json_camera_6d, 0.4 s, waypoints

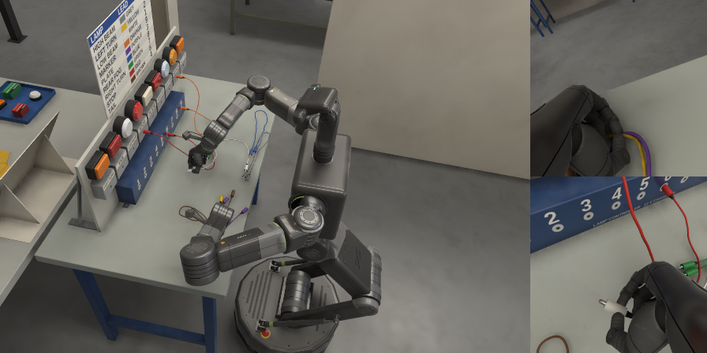R -284 -13 1637, -22 94 27, -48 -34 81, 1, tips 18 35 105, 19 57 107, 7 46 62, -10 43 56, -22 42 51. L -252 315 1463, -42 59 69, 11 -72 68, 0, tips 18 -38 106, 19 -51 108, 7 -45 62, -10 -43 56, -22 -42 51. Base. Camera 1299, 8 -68 -73
{"right": {"position": [-0.284, -0.013, 1.637], "rotation": [-0.849, -0.051, -0.526, -0.480, -0.342, 0.807], "gripper": 0.001, "thumb": [0.018, 0.035, 0.105], "index": [0.019, 0.057, 0.107], "middle": [0.007, 0.046, 0.062], "ring": [-0.010, 0.043, 0.056], "little": [-0.022, 0.042, 0.051]}, "left": {"position": [-0.252, 0.315, 1.463], "rotation": [-0.903, -0.359, -0.235, 0.109, -0.721, 0.684], "gripper": 0.000, "thumb": [0.018, -0.038, 0.106], "index": [0.019, -0.051, 0.108], "middle": [0.007, -0.045, 0.062], "ring": [-0.010, -0.043, 0.056], "little": [-0.022, -0.042, 0.051]}, "base": [0.000, 0.000, 0.000]}

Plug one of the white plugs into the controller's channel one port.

{"right": {"position": [-0.355, 0.033, 1.608], "rotation": [-0.883, -0.415, -0.219, -0.102, -0.286, 0.953], "gripper": 0.000, "thumb": [0.021, 0.053, 0.095], "index": [0.023, 0.039, 0.095], "middle": [0.007, 0.046, 0.062], "ring": [-0.011, 0.043, 0.056], "little": [-0.021, 0.041, 0.052]}, "left": {"position": [-0.253, 0.316, 1.464], "rotation": [-0.903, -0.360, -0.235, 0.109, -0.721, 0.684], "gripper": 0.000, "thumb": [0.021, -0.062, 0.089], "index": [0.024, -0.029, 0.089], "middle": [0.007, -0.045, 0.063], "ring": [-0.010, -0.042, 0.056], "little": [-0.021, -0.041, 0.051]}, "base": [0.000, 0.000, 0.000]}
